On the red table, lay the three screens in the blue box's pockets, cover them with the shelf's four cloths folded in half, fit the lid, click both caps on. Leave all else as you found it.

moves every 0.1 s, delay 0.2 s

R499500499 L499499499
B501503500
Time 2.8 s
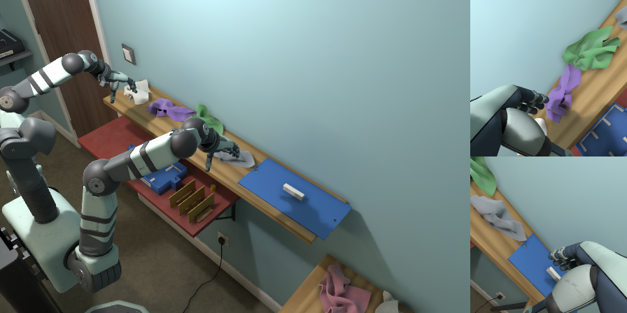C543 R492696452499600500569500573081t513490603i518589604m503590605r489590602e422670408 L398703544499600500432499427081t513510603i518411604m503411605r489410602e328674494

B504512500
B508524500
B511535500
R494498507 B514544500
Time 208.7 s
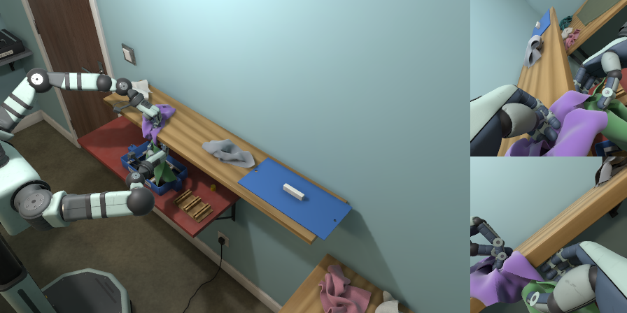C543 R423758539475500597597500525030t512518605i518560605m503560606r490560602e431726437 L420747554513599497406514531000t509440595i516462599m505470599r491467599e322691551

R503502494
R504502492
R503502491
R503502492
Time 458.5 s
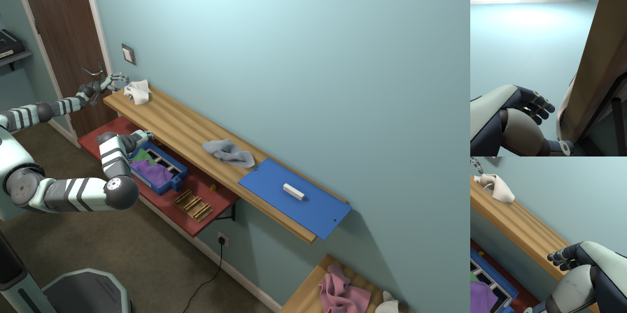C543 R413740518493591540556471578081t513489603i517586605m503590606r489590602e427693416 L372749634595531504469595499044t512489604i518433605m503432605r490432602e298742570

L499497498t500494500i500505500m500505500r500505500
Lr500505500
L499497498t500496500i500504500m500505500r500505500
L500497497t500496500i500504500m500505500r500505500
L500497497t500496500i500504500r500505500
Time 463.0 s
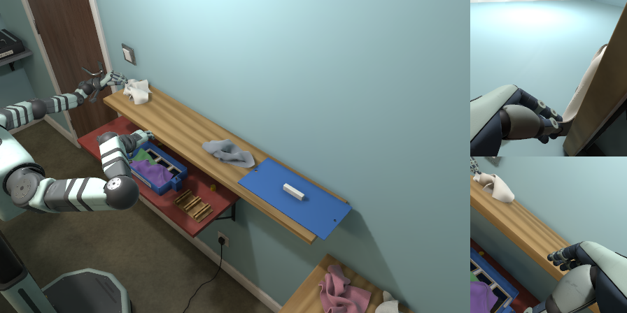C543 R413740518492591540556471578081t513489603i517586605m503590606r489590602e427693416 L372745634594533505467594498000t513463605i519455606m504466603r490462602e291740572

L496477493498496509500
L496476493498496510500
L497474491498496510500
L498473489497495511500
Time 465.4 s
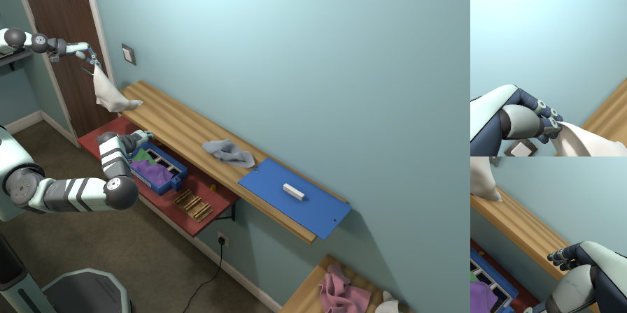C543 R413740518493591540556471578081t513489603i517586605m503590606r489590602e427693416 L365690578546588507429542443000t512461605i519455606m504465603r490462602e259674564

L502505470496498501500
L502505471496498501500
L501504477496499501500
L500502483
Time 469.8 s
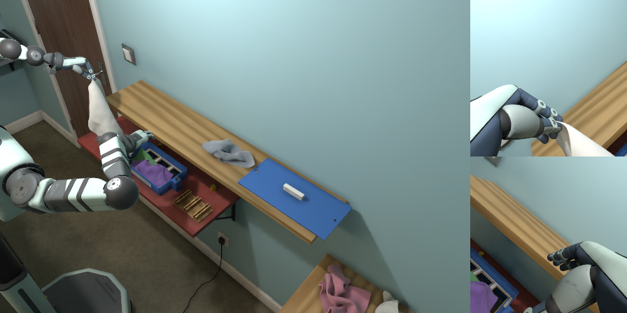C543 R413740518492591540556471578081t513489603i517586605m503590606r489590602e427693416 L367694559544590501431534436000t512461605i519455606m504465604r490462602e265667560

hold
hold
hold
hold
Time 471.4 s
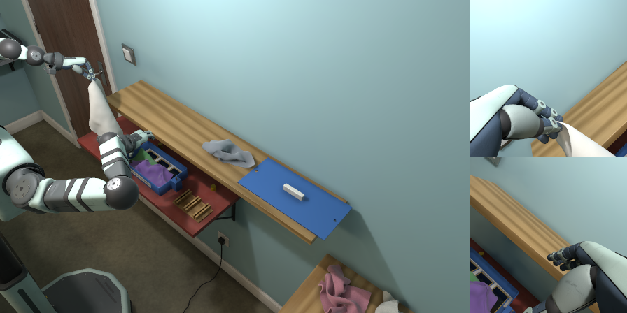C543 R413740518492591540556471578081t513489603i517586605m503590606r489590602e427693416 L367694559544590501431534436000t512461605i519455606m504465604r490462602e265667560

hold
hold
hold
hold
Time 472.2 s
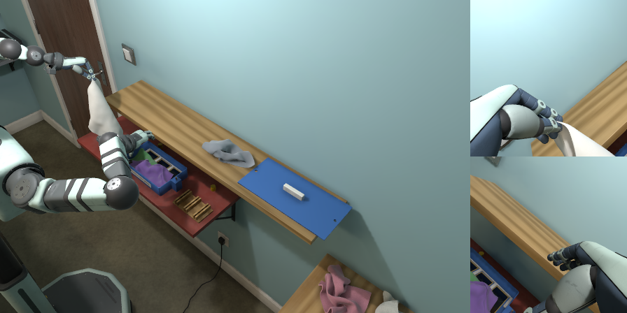C543 R413740518492591540556471578081t513489603i517586605m503590606r489590602e427693416 L367694559544590501431534436000t512461605i519455606m504465604r490462602e265667560

hold
hold
hold
hold
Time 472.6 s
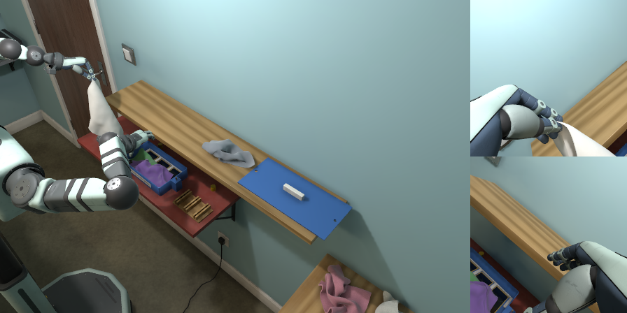C543 R413740518492591540556471578081t513489603i517586605m503590606r489590602e427693416 L367694559544590501431534436000t512461605i519455606m504465604r490462602e265667560

hold
hold
hold
hold
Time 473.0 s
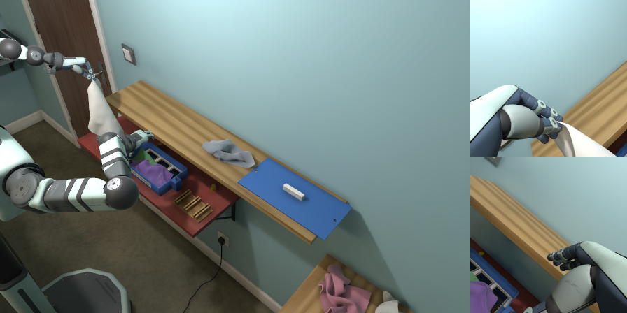C543 R413740518492591540556471578081t513489603i517586605m503590606r489590602e427693416 L367694559544590501431534436000t512461605i519455606m504465604r490462602e265667560

hold
hold
hold
hold
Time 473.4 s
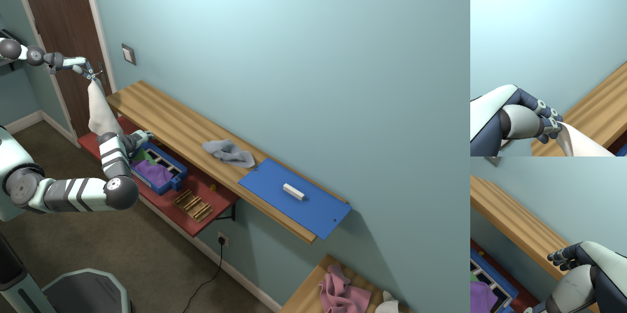C543 R413740518492591540556471578081t513489603i517586605m503590606r489590602e427693416 L367694559544590501431534436000t512461605i519455606m504465604r490462602e265667560

hold
hold
hold
hold
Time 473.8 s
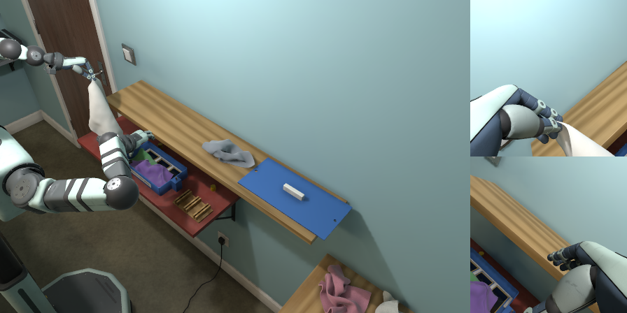C543 R413740518492591540556471578081t513489603i517586605m503590606r489590602e427693416 L367694559544590501431534436000t512461605i519455606m504465604r490462602e265667560

hold
hold
hold
hold
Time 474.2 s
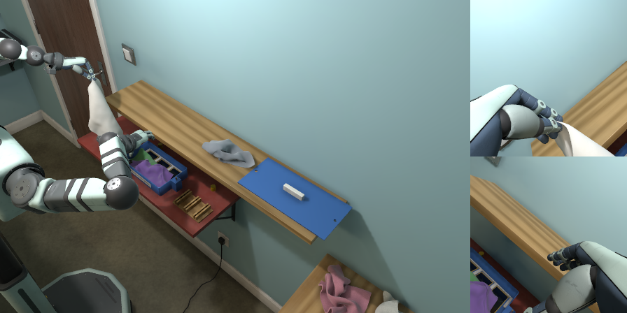C543 R413740518492591540556471578081t513489603i517586605m503590606r489590602e427693416 L367694559544590501431534436000t512461605i519455606m504465604r490462602e265667560

hold
hold
hold
hold
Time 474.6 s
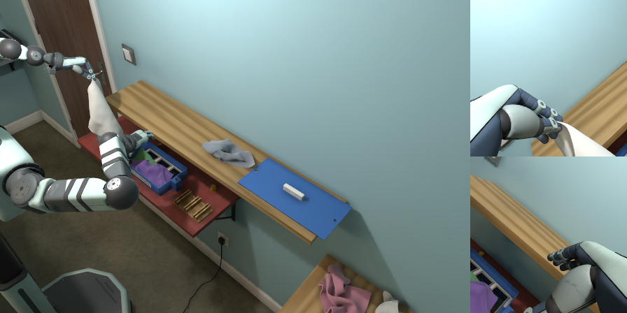C543 R413740518492591540556471578081t513489603i517586605m503590606r489590602e427693416 L367694559544590501431534436000t512461605i519455606m504465604r490462602e265667560

hold
hold
hold
hold
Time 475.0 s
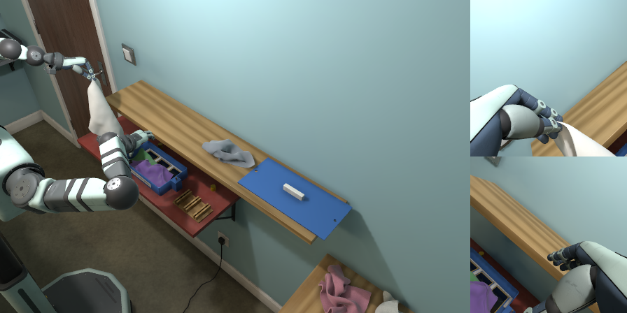C543 R413740518492591540556471578081t513489603i517586605m503590606r489590602e427693416 L367694559544590501431534436000t512461605i519455606m504465604r490462602e265667560

hold
hold
hold
hold
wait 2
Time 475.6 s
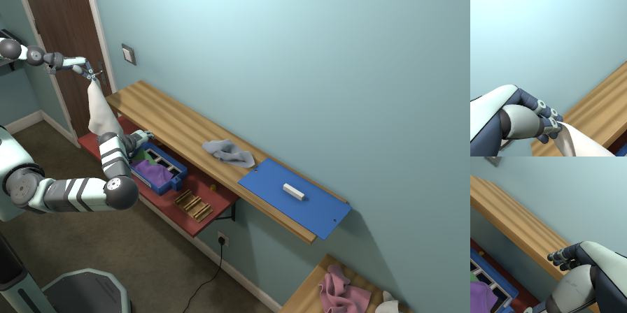C543 R413740518492591540556471578081t513489603i517586605m503590606r489590602e427693416 L367694559544590501431534436000t512461605i519455606m504465604r490462602e265667560

hold
hold
hold
hold
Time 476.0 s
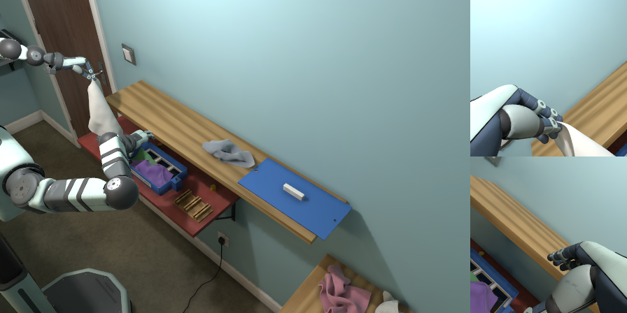C543 R413740518492591540556471578081t513489603i517586605m503590606r489590602e427693416 L367694559544590501431534436000t512461605i519455606m504465604r490462602e265667560

hold
hold
hold
hold
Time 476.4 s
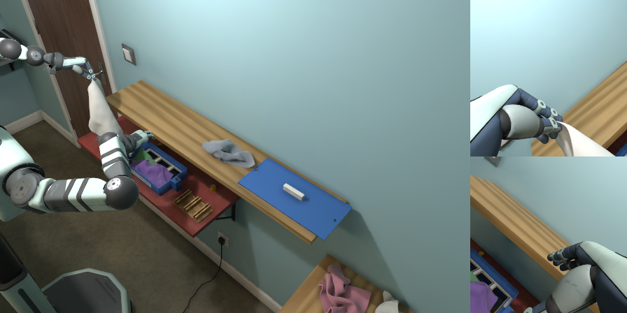C543 R413740518492591540556471578081t513489603i517586605m503590606r489590602e427693416 L367694559544590501431534436000t512461605i519455606m504465604r490462602e265667560

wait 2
Rt500507501i500498500m500497499r500497500
R498500500501500501500t500511501i500495500m500494499r500493500
R495500501503501503500t500513501i500492500m500491500r500491500 L498499500502498502500
R493501502504502504500t500512500i500494499m500490500r500490500 L497499501503496503500
R490502503505502506500t500511500m500489500r500489500 L497499502505495504500
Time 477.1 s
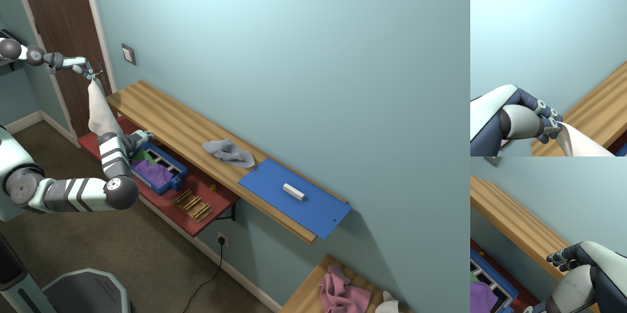C543 R413740518492591541556471577076t513495604i517582606m503587605r489587602e427694416 L367694559544590501431534436000t512461605i519455606m504465604r490462602e265667560

R487503505507503508500t500506500i501495499m500489500r500489500 L497498503506494505500
R485503506508504509500t500505500i500493499m500495500r500495500 L496498504507492506500
R484504506509504510500i500496500m500495500r500495500 L496499505507491507500
R484503506509504510500i500496500m500496500 L496499504507492507500e512481481
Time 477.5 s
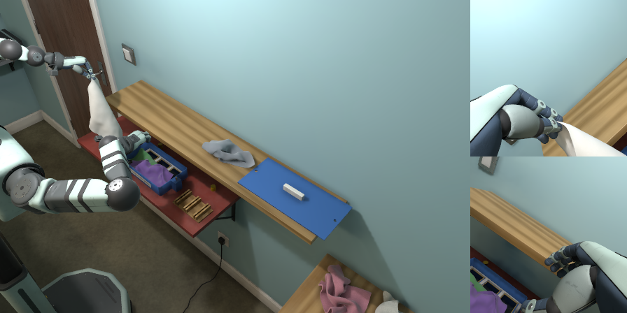C543 R409741520485587548562470573053t513508604i517575605m503574605r489574602e428695417 L366694561538592510434535434000t512461605i519455606m504465604r490462602e268662557

R483503506509504510500t500507500i500497500m500498500r500497500 L496500504507492507500e510479477
R483504506509503510500t500501500i500499500r500499500 L495499504508492506500e512480475
R483504507510503511500t500503500i500498500m500499500r500499500 L495499505508491507500e513482474
R483503507510504510500t500497500i500499500 L496499505507491507500e515484475
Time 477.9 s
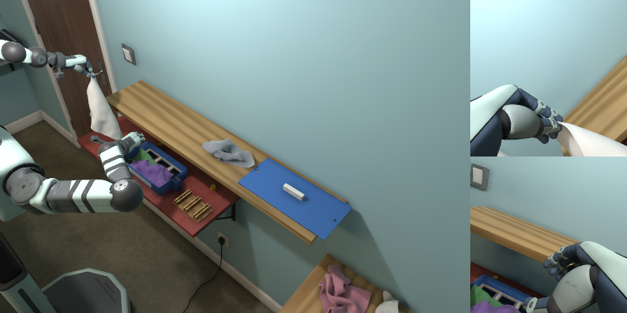C543 R402743524476577560570471565044t513512604i518569605m503569605r489569602e429699419 L364694563526594523439535429000t512461605i519455606m504465604r490462602e273654549

R483504507509504510500 L496499505508492507500e517487478
R483504507509503510500 L496500505508492506500e517488478
R482504507509503510500 L496500505507492506500e518489474
R482503507510504510500 L496500505507492507500e518490472
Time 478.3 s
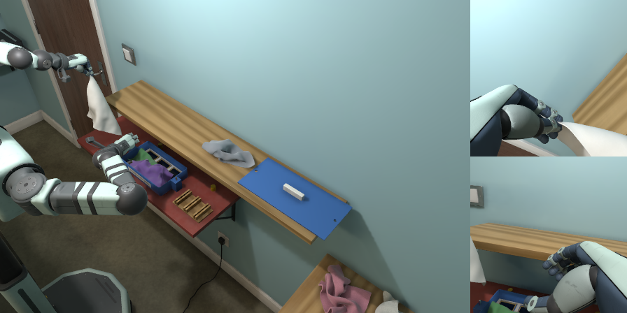C543 R394744527469563571578474557043t513512604i517567605m503568605r489568602e430707422 L362693566512592537444537426000t512461605i519455606m504465604r490462602e279647538

R481502507510504510500 L496500505507492507500e520491472
R483503507510503510500 L496500505508492507500e521493472
R483503508510504510500 L495500506508491507500e522496473
R484504508510504510500 L495500506508491506500e523499477
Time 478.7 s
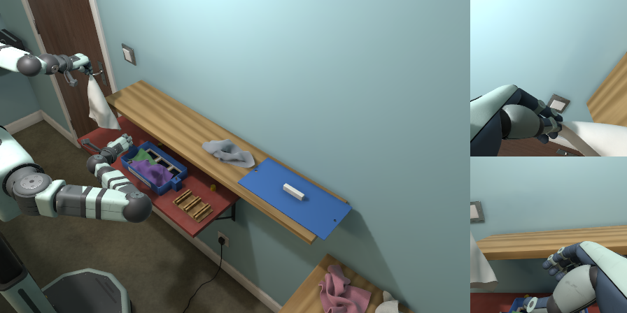C543 R387746530464548580585480549044t513511604i517567605m503568605r489568602e430723427 L360693569498588547450540424000t512461605i519455606m504465604r490462602e287642526

R483504508510504511500 L495500506507492506500e523501478
R483503508510505510500 L496500506507492507500e524502476
R483504508509505510500e468544519 L495500506507492507500e525504475
R483504507509504510500e467540511 L495500505507492506500e524506477
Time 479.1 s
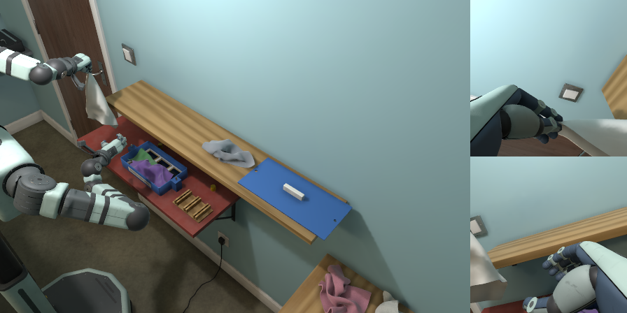C543 R380747534462530588590488543044t513511604i517567605m503568605r489568602e422747437 L358693572483581556455544422000t512460605i519455606m504465604r490462602e296641515

R484503506508504509500e468534506 L496500504507493505500e522507484
R488502505507503507500e473524504 L497500504506494505500
R490502504505502505500e481517502 L497500503504496504500
R494501502503501503500e488510500 L498500502502498502500
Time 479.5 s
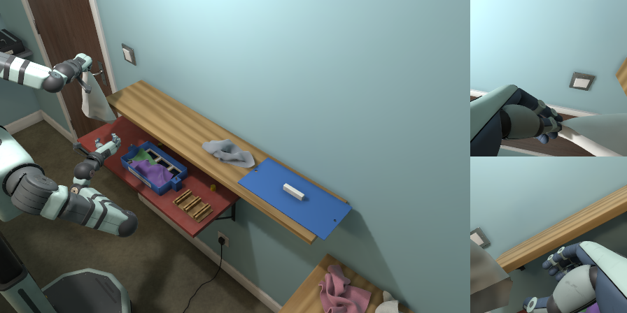C543 R374749537465514593593497536044t513511604i517567605m503568605r489568602e408765443 L357693575469573561460548422000t512460605i519455606m504465604r490462602e306643506

R496499501e493506498 L498500501
R497499500e496502498 L498500500500499500500
Re499500499
hold
